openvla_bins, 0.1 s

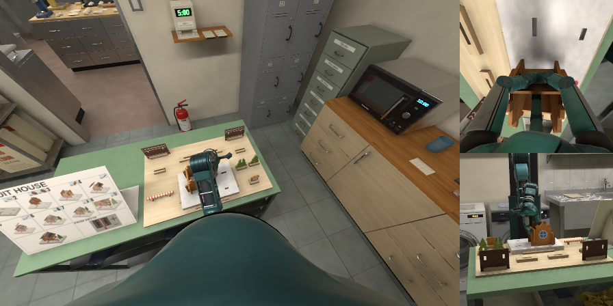R -100 92 742, -9 51 86, -22 83 -51, 3, tips 0 -7 151, 6 3 151, -13 8 153. Base. Camera 759, 0 -59 -81

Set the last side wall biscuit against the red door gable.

128 129 129 128 128 128 0 128 128 128 128 128 128 128 128 128 128 128 128
